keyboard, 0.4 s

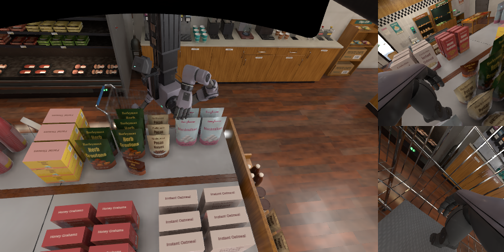R -516 1766 1713, 10 100 -2, -7 3 100, 50, tips 15 14 124, 23 79 125, 5 79 125, -14 80 122, -35 80 109. L -17 748 747, -23 97 9, 3 -8 100, 50, tips 15 -14 125, 23 -79 126, 5 -80 125, -14 -80 122, -35 -80 109. Base. Camera 2407, 5 75 66, 100 -7 0

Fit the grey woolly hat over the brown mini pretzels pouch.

R> a5 f26 w3 x1
